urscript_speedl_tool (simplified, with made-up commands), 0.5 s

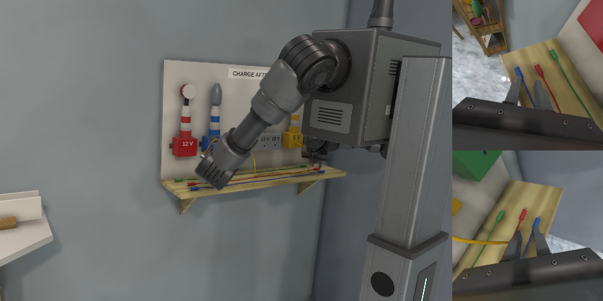R 436 401 1633, 30 70 64, 91 1 -42, 25. L -54 404 1320, -66 75 5, 7 0 100, 26. Base. Camera 446, 1 22 98, 100 -6 0

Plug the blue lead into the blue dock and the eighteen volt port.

right: speedl(in_tool([0.006, 0.032, 0.066, 0.00, -0.02, 0.00]), a=5)
right: rq_move(196)
left: speedl(in_tool([0.007, -0.020, 0.055, 0.00, 0.00, 0.00]), a=5)
left: rq_move(194)
set_base([0.000, 0.000, 0.000])
